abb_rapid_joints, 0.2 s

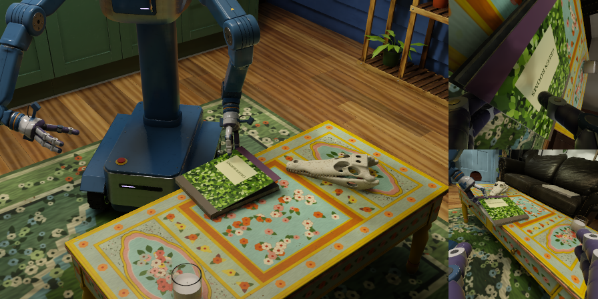R joints 84 11 45 73 -84 -68, 621 -112 216, 2 96 -28, 96 5 26, 126, tips 0 -75 146, 12 74 147, -12 74 147. L joints 79 33 111 -22 80 160, 385 380 55, 74 12 -66, 67 -12 73, 36, tips 0 27 145, 12 -26 146, -12 -26 147. Torso joints 535. Camera 1998 587 1181, -82 -12 -56, -15 99 1
T_ROB_R: MoveAbsJ [84.1,11.3,44.7,73.1,-84.2,-68.1], vmax, fine, tool0;
T_ROB_R: g_MoveTo 126.1;
T_ROB_R: Set_thumb [0.0,-74.9,145.6];
T_ROB_R: Set_index [11.5,73.7,146.7];
T_ROB_R: Set_middle [-11.5,73.7,146.7];
T_ROB_L: MoveAbsJ [79.0,33.0,111.3,-22.2,80.3,160.1], vmax, fine, tool0;
T_ROB_L: g_MoveTo 35.6;
T_ROB_L: Set_thumb [0.0,26.9,145.1];
T_ROB_L: Set_index [11.5,-25.9,146.1];
T_ROB_L: Set_middle [-11.5,-25.8,146.8];
Set_torso [534.5];

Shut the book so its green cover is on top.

T_ROB_R: MoveAbsJ [84.1,11.3,44.6,73.1,-84.2,-68.0], vmax, fine, tool0;
T_ROB_R: Set_index [11.5,73.6,146.8];
T_ROB_R: Set_middle [-11.5,73.6,146.8];
T_ROB_L: MoveAbsJ [78.2,34.4,110.4,-25.4,80.6,163.7], vmax, fine, tool0;
T_ROB_L: g_MoveTo 35.5;
T_ROB_L: Set_index [11.5,-26.1,146.9];
T_ROB_L: Set_middle [-11.5,-26.1,146.9];
